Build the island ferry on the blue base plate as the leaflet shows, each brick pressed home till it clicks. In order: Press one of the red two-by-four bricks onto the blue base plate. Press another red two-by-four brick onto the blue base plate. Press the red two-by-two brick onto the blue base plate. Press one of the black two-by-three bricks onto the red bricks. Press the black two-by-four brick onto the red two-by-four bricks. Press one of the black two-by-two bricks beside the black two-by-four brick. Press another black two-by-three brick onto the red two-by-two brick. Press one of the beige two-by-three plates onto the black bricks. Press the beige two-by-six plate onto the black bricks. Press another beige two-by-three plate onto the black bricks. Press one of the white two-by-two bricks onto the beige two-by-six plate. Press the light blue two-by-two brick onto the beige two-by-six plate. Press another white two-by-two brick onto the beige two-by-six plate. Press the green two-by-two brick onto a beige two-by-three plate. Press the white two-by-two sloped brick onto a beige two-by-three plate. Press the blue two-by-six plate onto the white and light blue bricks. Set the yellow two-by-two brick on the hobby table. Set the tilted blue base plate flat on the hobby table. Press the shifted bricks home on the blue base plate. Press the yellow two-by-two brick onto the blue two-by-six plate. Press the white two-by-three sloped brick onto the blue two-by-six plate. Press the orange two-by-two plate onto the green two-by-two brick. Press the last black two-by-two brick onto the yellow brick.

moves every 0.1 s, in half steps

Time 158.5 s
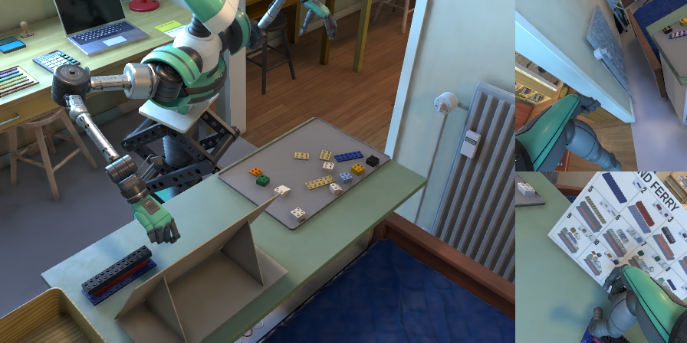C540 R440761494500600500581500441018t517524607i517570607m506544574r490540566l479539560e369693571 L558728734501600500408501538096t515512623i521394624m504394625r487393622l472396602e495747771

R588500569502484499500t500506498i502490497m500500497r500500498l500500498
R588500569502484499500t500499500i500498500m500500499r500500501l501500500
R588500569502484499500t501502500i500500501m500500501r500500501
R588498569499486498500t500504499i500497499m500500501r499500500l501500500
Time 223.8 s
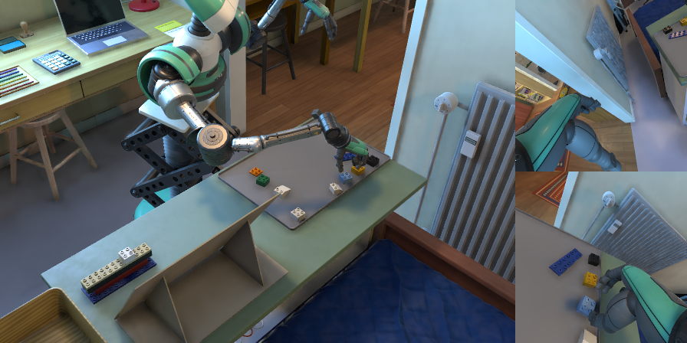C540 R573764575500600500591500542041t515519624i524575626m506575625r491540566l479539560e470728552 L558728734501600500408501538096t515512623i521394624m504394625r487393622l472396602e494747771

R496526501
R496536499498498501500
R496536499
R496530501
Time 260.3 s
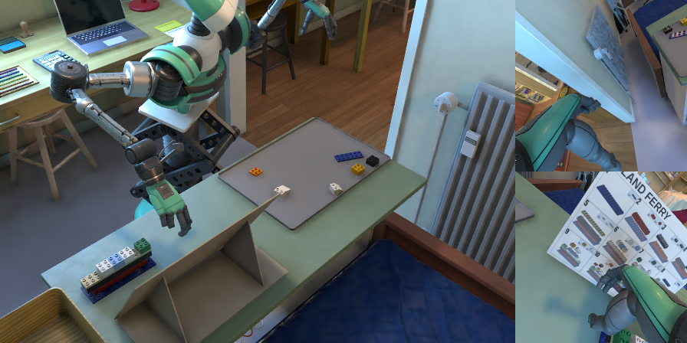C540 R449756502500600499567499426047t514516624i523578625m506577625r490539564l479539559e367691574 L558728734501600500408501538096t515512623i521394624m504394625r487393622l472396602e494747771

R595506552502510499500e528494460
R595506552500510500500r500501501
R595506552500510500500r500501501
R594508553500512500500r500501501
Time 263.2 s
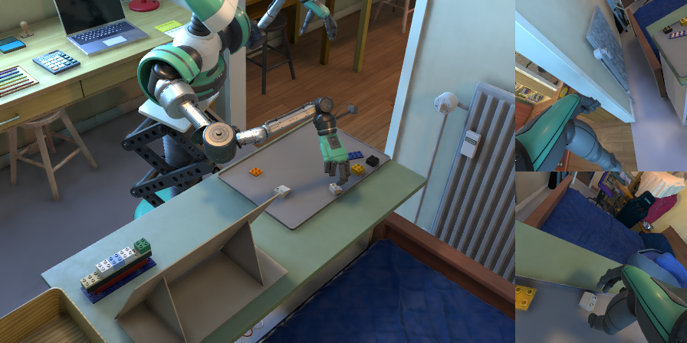C540 R561764564500600500538500408047t515516624i523578625m506577625r490540566l479539560e473728555 L558728734501600500408501538096t515512623i521394624m504394625r487393622l472396602e494747771

R505522496
R505530496
R504532499
R502526499
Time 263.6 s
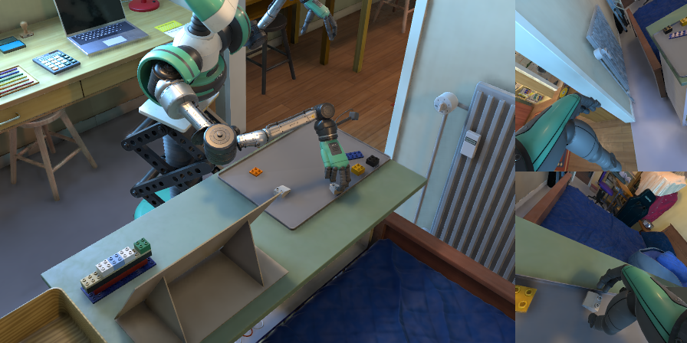C540 R562770563500600500537500407047t515516624i523578625m506577625r490540566l479539560e473731556 L558728734501600500408501538096t515512623i521394624m504394625r487393622l472396602e494747771

R502516499
R499508502
R497502505
R496498507
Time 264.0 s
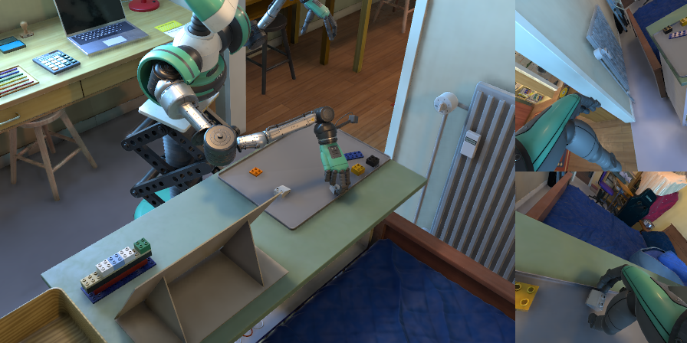C540 R562772563500600500537500407047t515516624i523578625m506577625r490540566l479539560e473732556 L558728734501600500408501538096t515512623i521394624m504394625r487393622l472396602e494747771

R493498512
R493500517
R493500517
R495498516
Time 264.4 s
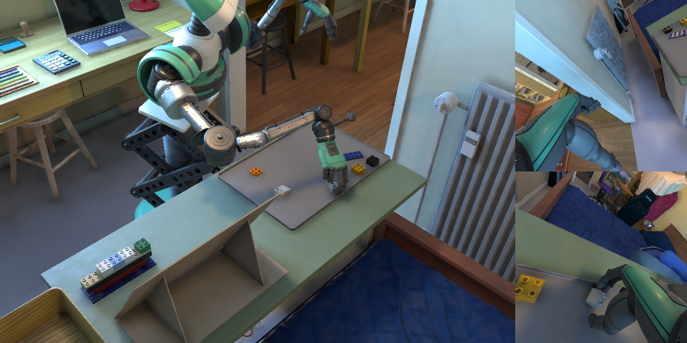C540 R561772567500600500537500407047t515516624i523578625m506577625r490540566l479539560e473732556 L558728734501600500408501538096t515512623i521394624m504394625r487393622l472396602e494747771

R494500514
R497508509
R499516502
R500514500
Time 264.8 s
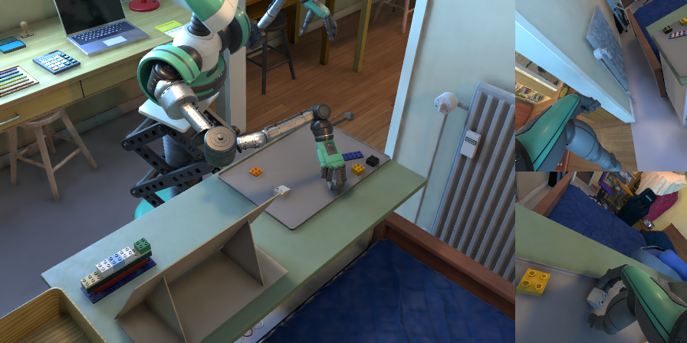C540 R560774569500600500537500407047t515516624i523578625m506577625r490540566l479539560e473733557 L558728734501600500408501538096t515512623i521394624m504394625r487393622l472396602e494747771

hold
hold
hold
hold
R502498499500516500500t500503500i500498500m500497500e513492509
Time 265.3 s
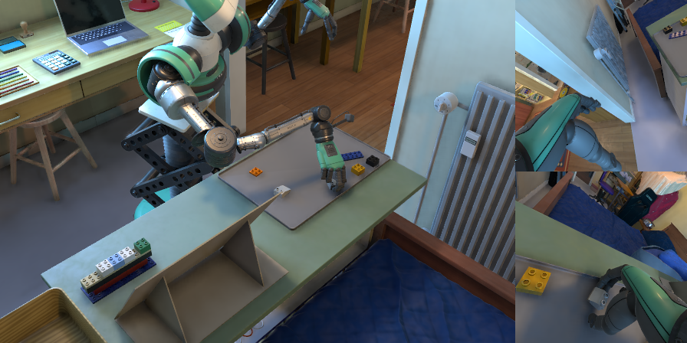C540 R560775569500600500536500407047t515516624i523578625m506577625r490540566l479539560e473734557 L558728734501600500408501538096t515512623i521394624m504394625r487393622l472396602e494747771

R504498499500530500500t500505500i500496500m500495500
R504498499500522500500
Rt500505500i500496500m500495500
Rt500504500i500496500m500495500
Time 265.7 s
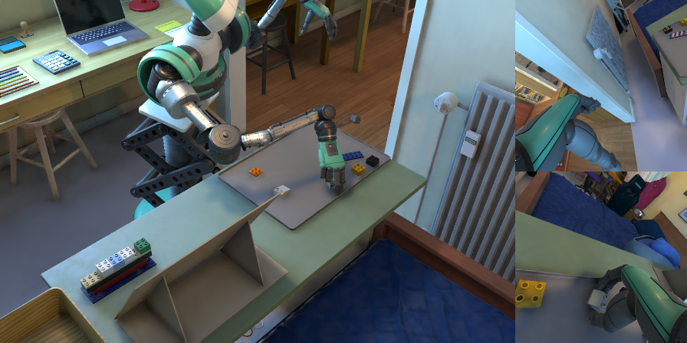C540 R561775568500600500524500403036t515521624i523573625m506571625r490540566l479539560e476733559 L558728734501600500408501538096t515512623i521394624m504394625r487393622l472396602e494747771

Rt500504500i501496500m500495500
Rt500504500i501496500m500495500
Rt500504500i500496500m500495500
Rt500499500i500496500m501500500
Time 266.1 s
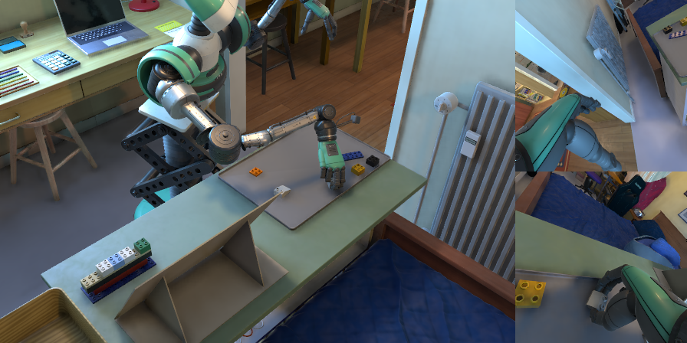C540 R561774568500600500524500403029t515523625i524569625m506567626r490540566l479539560e476733559 L558728734501600500408501538096t515512623i521394624m504394625r487393622l472396602e494747771

Rt500501500i499500500m500499499
Rt501514497i499495499m500493497r500500499l500501499
Rt503527492i499490497m499487495r500500497l500500498
Rt504535487i498484495m499483493l501500497
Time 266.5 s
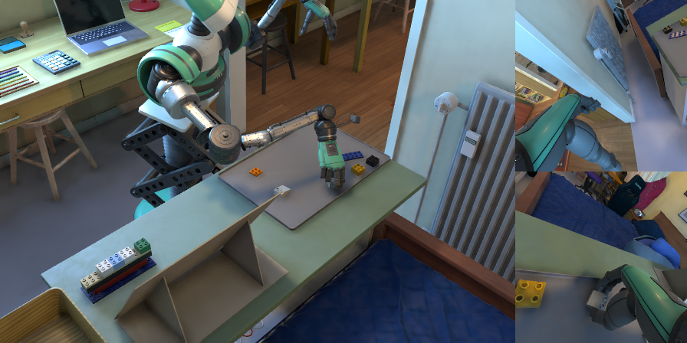C540 R561775568500600500524500403026t515526624i524568625m506566625r490540564l479539558e476733559 L558728734501600500408501538096t515512623i521394624m504394625r487393622l472396602e494747771

Rr500500497l501500497
Ri498484495m500482493r500500497
R498496501l500500497
R500482500t503532488r500500497
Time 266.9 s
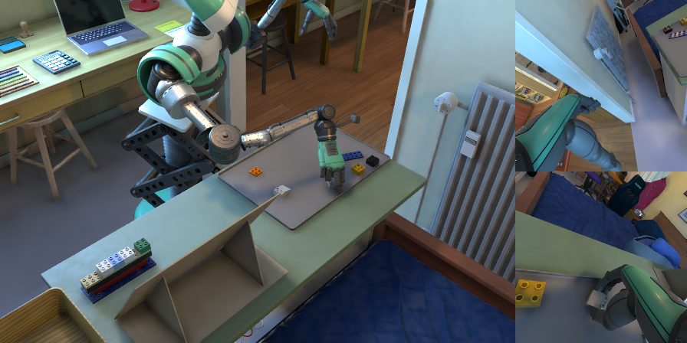C540 R561774568500600500524500403026t515526624i524567625m507566625r491540561l479539555e476733559 L558728734501600500408501538096t515512623i521394624m504394625r487393622l472396602e494747771

R499462502500502500500
R484446517500510500500r500501497l500501498
R464442534500520500500e508478500
R444458557500526500500e509436487
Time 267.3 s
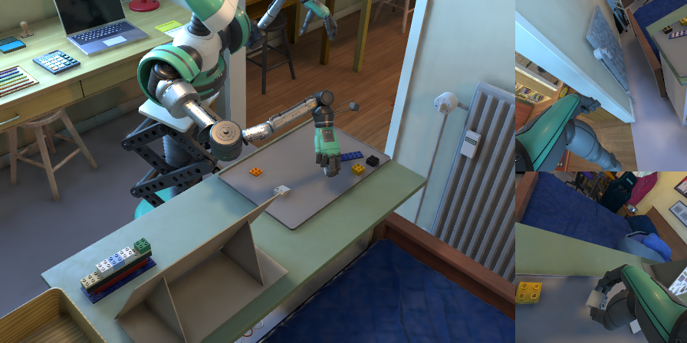C540 R556763574501600500514500401026t515526624i524567625m508566625r491541558l479540553e477730559 L558728734501600500408501538096t515512623i521394624m504394625r487393622l472396602e494747771

R427480570501528502500r499501499l500501499e507400481
R422502568501530502500e507406489
R430520557501528502500e509436501
R452538540501520504500r500501499l500501499e511468507
